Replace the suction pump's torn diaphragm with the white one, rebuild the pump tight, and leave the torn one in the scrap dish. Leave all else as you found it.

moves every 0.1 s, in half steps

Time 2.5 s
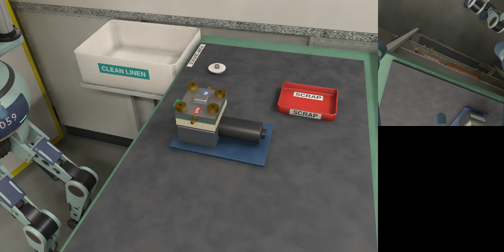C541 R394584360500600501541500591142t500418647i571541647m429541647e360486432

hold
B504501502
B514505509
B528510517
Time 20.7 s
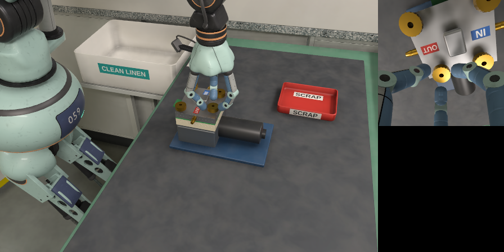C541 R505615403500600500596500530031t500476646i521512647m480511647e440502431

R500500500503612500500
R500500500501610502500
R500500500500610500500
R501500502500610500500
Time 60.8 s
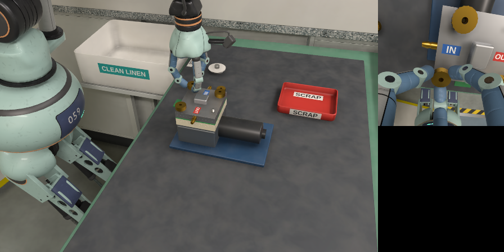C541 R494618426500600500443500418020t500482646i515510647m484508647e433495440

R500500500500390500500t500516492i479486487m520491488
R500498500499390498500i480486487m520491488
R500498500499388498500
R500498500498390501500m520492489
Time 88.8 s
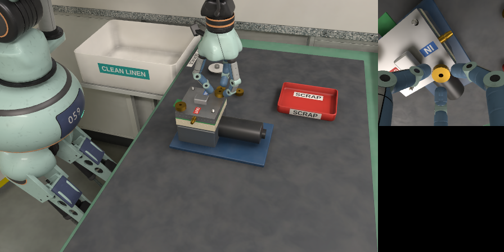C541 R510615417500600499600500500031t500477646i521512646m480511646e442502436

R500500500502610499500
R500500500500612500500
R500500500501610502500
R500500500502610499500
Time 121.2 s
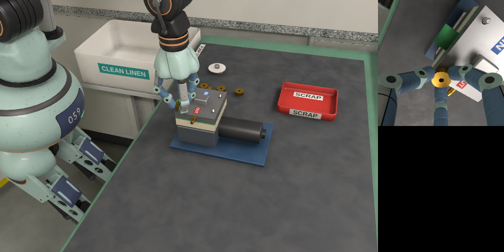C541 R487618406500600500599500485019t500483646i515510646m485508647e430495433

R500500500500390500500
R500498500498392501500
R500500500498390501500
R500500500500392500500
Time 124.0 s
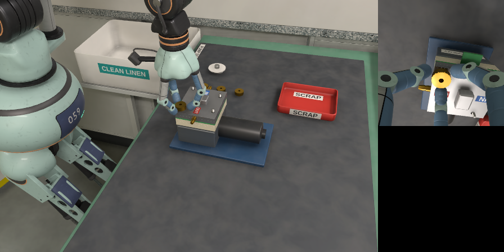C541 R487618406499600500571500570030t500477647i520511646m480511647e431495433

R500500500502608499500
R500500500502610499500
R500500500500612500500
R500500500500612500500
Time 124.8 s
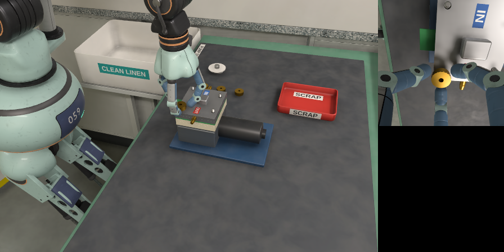C541 R487618406500600500571500429030t500477647i520512646m480512647e430495433

R500498500500610500500
R500500500500612500500
R500500500500610500500
R500500500502610499500
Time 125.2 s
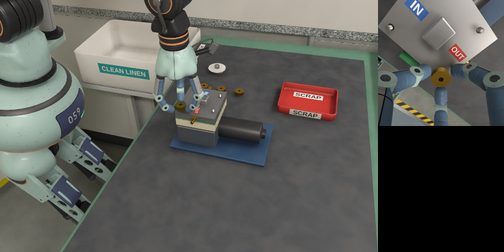C541 R487618406500600500496500400030t500477647i520512646m480512647e430495433

R500500500502612499500
R500500500500610500500
R500500500500610500500
R500500500500612500500
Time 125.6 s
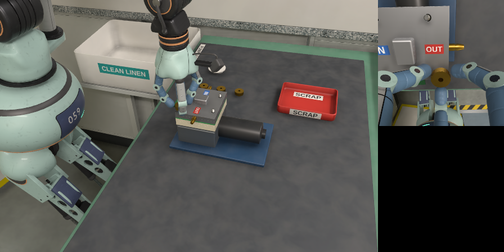C541 R487618406500600500417500445030t500477647i520512646m480512647e430495433

R500500500500602500500
R500500500500566500500
hold
hold
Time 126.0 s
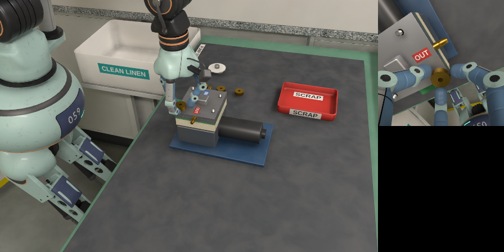C541 R487618406500600500402500481030t500477647i520512646m480512647e430495433

hold
Rt500505500i497498501m505497500
R501500502500498500500
R501500502500496500500t500505500i496498500m505497500
R500500500500488500500t500501500i495497500m505497500
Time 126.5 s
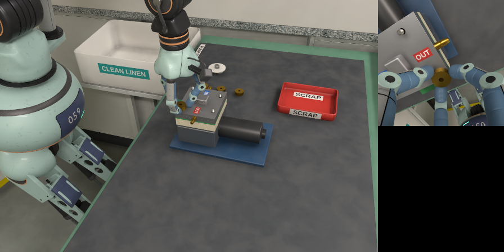C541 R487618406500600500402500479023t500481647i517510647m483509647e430495433

R499500498500450500500i495497500m501500500
R500500500500410500500t500505498i495497498m506497497
R500500500500394500500t500512495i488493493m514493492
R500500500500390500500t500517492i482489488m521489487
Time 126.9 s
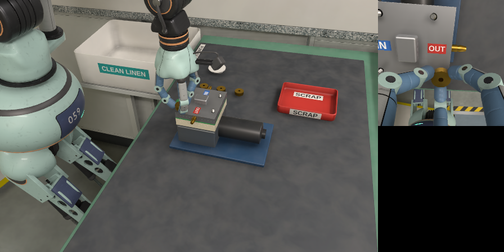C541 R487618406500600500435500424020t500482647i515509647m484508647e430495433

R500500500500390500500t500517491i481488487m522489486
R500500500500388500500t500516492m521489487
R500498500500388500500i482488488
R500498500498390501500
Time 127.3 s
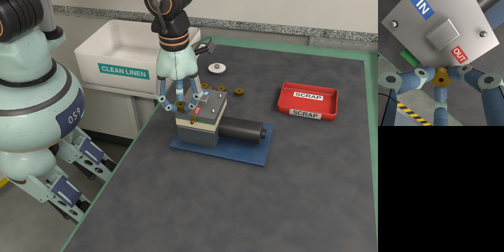C541 R487618406500600500513500401019t500483646i515509646m485508646e430495433

R500498500497390500500
R500498500500388500500
R500498500500388500500
R500500500500390500500
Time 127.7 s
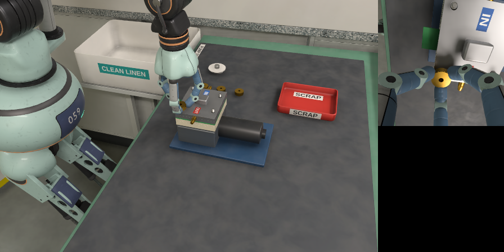C541 R487618406500600500583500444019t500483646i515509646m485508646e430495433

R500498500500390500500
R500498500500390500500
R500500500498388501500
R500498500498390501500
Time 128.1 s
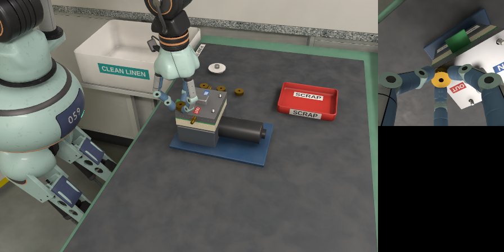C541 R487618406500600500597500523019t500483646i515509646m485508646e430495433

R500498500500390500500
R500498500500390500500
R500498500500388500500
R500500500500388500500
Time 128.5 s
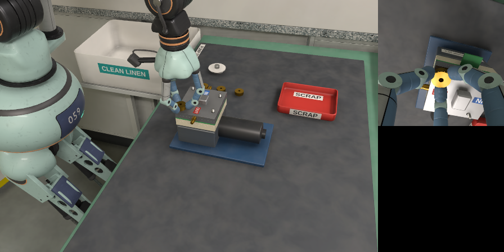C541 R487618406500600500557500582019t500483646i515509646m485508646e430495433

R500500500499390498500
R500498500499390498500
R500498500498390501500
R500498500498390501500
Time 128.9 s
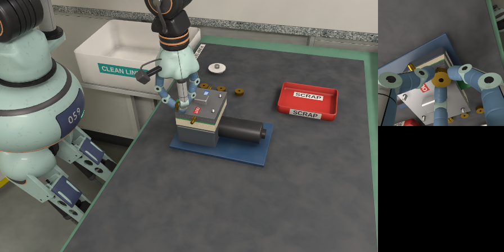C541 R487618406500600500467500594019t500483646i515509646m485508646e430495433

R500498500500388500500
R500500500500396500500i482487488
R500500500500436500500
hold
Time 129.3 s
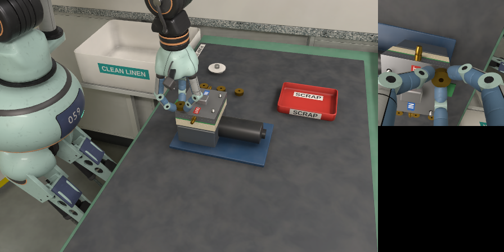C541 R487618406500600500419500559019t500483646i515509646m485508646e430495433

Rt500513493i485489490m518491490
Rt500511495i488491493m515492492
Rt500508497i490493495m511494495
R500498500500502500500t500503499i496498498m504498498
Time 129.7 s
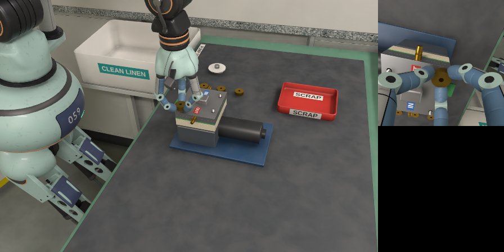C541 R487618406500600500420500560020t500482646i516509646m485509647e430495433

R499498498500510500500t500499500i500501500m499500500
R500500500500548500500t500497500i502501500m497501500
R500500500500590500500t500496500i503502500m497502500
R500500500500606500500
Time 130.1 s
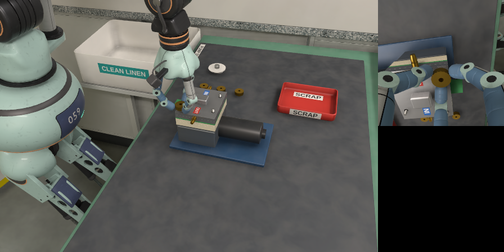C541 R487618406500600500454500589026t500478647i519510647m482511647e430495433

R500500500500610500500
R500500500500612500500i501501500m498501500
R500500500500610500500t500499500
R500500500502610499500
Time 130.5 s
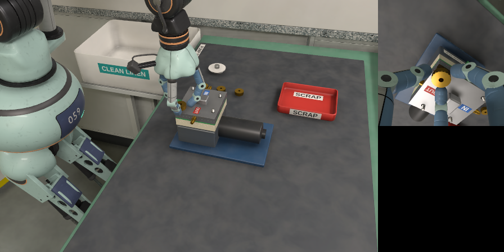C541 R487618406500600500535500594030t500477647i520511647m480512647e430495433

R500500500502610499500
R500500500500612500500
R500500500500612500500
R500500500502610499500
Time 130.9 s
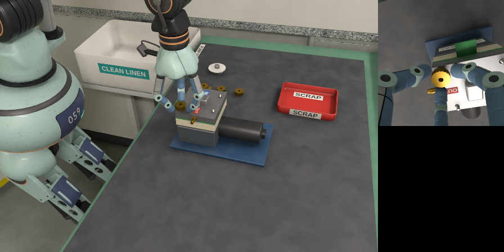C541 R487618406500600499589500546030t500477647i520512647m480512647e430495434

R500500500502612499500
R500500500501610502500
R500500500501610502500
R500500500500608500500
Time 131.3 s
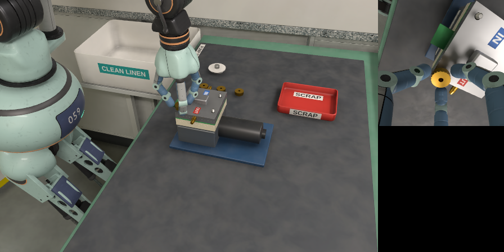C541 R487618406499600500589501455030t500477647i520512647m480512647e430495433

R500500500502612499500
R500500500502610499500
R500500500500612500500
R500500500500610500500
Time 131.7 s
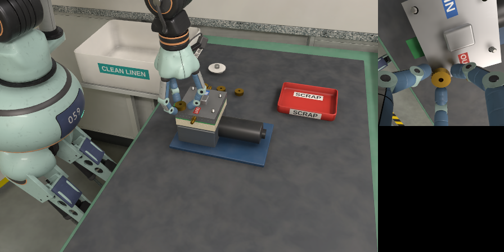C541 R487618406500600500536500407030t500477647i520512647m480512647e430495433

R500500500500610500500
R500500500500610500500
R500500500500610500500
R500500500500610500500
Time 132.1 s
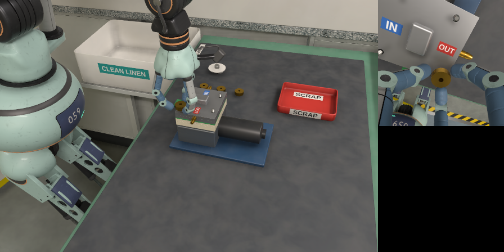C541 R487618406500600500455500411030t500477647i520512647m480512647e430495433

R500500500500610500500
R500500500500610500500
R500500500500604500500
R500500500500564500500
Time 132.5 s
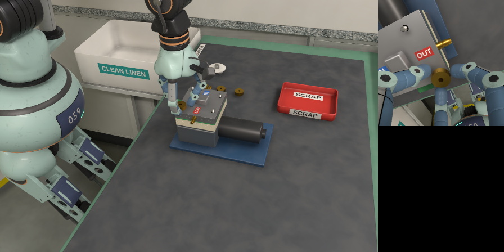C541 R487618406500600500404500472030t500477647i520512647m480512647e430495433

hold
hold
R500500500499500498500
hold
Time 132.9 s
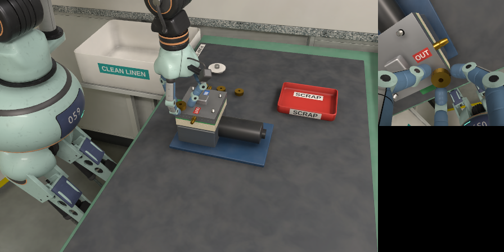C541 R487618406500600500402500482030t500477647i520512647m480512647e430495433

hold
R500500500501498502500t500505500i496497500m505497500
hold
R500500500500496500500t500505500i496497500m505497500
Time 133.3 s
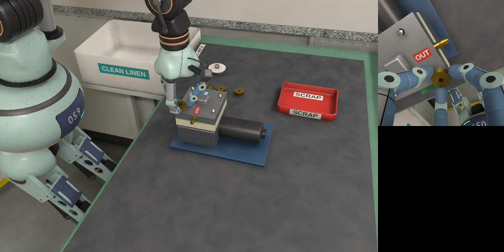C541 R487618406500600500402500481024t500480647i518510647m483510647e430495433

R500500500499488498500t500503500i495497500m505497500
R500500500500450500500t500504498i495497498m506497497
R500500500500410500500t500510495i488493493m513492492
R500500500500392500500t500516492i481488488m520490488
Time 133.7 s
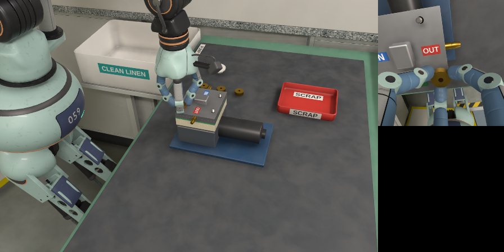C541 R487618406500600500415500447020t500482647i516509647m484508647e430495433

R500500500500390500500t500516492i481488487m521489487
R500498500500388500500m521490488
R500498500500388500500
R500498500500390500500
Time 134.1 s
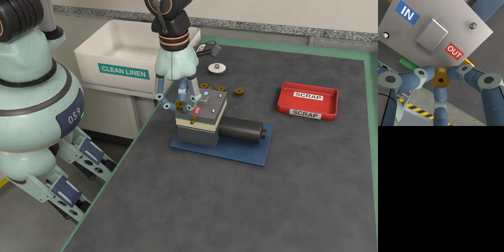C541 R487618406500600500482500402019t500482646i515509646m484508646e430495433

R500498500499390498500
R500498500499390498500
R500498500498390501500
R500498500498390501500i482487489m521491488
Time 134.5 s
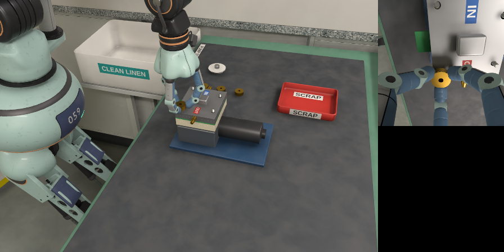C541 R487618406500600500569500427019t500482646i515509646m484508646e430495433

R500498500500390500500
R500498500500388500500
R500498500500390500500
R500498500500388500500
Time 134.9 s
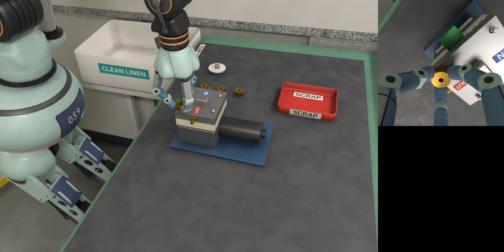C541 R487618406500600500600500503019t500483646i515509646m485509646e430495433

R500498500498390501500
R500498500497390500500
R500498500500388500500
R500498500500388500500
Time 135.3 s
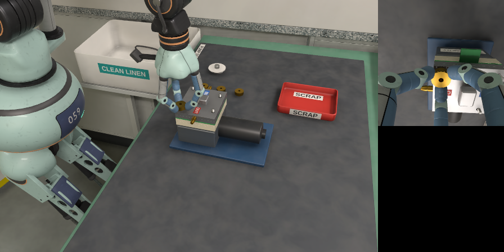C541 R487618406500600500572500569019t500483646i515509646m485509646e430495433

R500498500500392500500
R498498501500388500500
R500498500498390501500
R500498500497388500500
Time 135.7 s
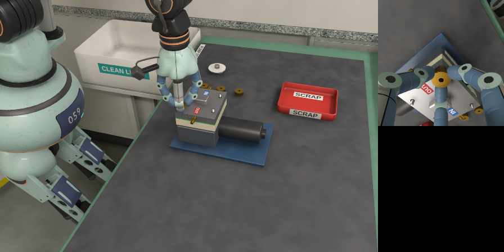C541 R487618406500600500488500599019t500483646i515509646m485509646e430495433

R500498500499388498500
R500498500500390500500
R500498500500398500500
R500498500500436500500
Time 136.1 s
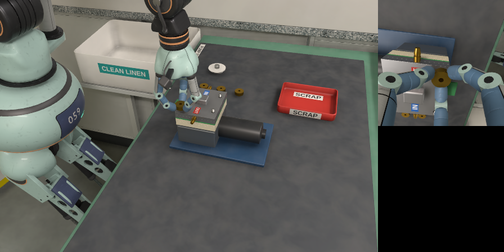C541 R487617406500600500422500563019t500483646i515509646m485509646e430495433

hold
R500498500500496500500t500513494i484488490m517492490
Rt500510495i487490492m514493492
hold
Rm514493493
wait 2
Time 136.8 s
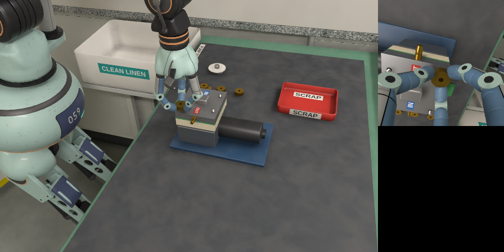C541 R487617406500600500419500559019t500482646i516508646m485509646e430495433

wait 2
R500498500500502500500t500505498i493495497m507497497
R500498500500512500500t500499500i499500500m501500500
R500498500500550500500t500498500i502501500m498501500
R500498500500588500500t500496500i503502500m496502500
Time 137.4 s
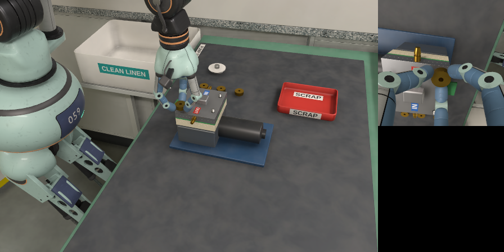C541 R487617406500600500431500572023t500480647i517509647m484510647e430495433

R500500500500606500500i503502499
R500500500500612500500
R500500500500610500500m498501500
R500500500502610499500i501501500
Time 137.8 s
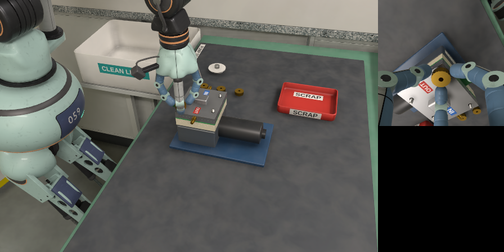C541 R487617406500600500506500600029t500477646i520511646m481511647e430495434

R500500500502610499500t500499500
R500500500500612500500
R500500500500612500500
R500500500502612499500
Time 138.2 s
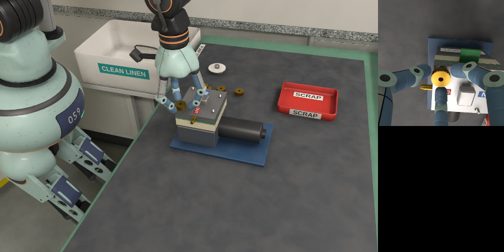C541 R487617406500600499570500571031t500477646i520511646m480512647e430495434

R500500500502612499500
R500500500501610502500
R500500500501610502500
R500500500502610499500
